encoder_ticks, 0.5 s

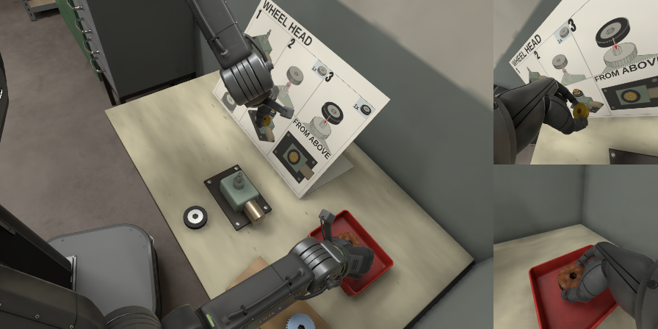R joints 43 27 -43 60 33 -33 69, 707 -216 827, 33 54 -78, 85 -52 0, 32, tips 11 8 105, 11 68 105, 5 38 53, -9 36 47, -18 35 42. L joints 108 5 -129 84 81 -78 129, 574 63 954, 0 0 -100, -64 -77 0, 15, tips 13 -20 104, 13 -57 105, 6 -37 53, -8 -36 47, -18 -35 43. Torso joints 741. Base. Camera 374 -377 1458, 21 53 -82, 96 -25 9
2533,2357,1560,2728,2420,1667,2838,32,11,8,105,11,68,105,5,38,53,-9,36,47,-18,35,42,3276,2107,584,3007,2974,1166,3519,15,13,-20,104,13,-57,105,6,-37,53,-8,-36,47,-18,-35,43,741,0,0,2048

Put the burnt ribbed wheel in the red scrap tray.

2530,2347,1559,2705,2418,1686,2832,17,13,39,98,16,37,97,5,38,53,-9,35,47,-18,35,42,3276,2107,584,3007,2975,1166,3519,0,15,-36,99,15,-41,100,6,-38,53,-8,-35,47,-18,-35,43,741,0,0,2048
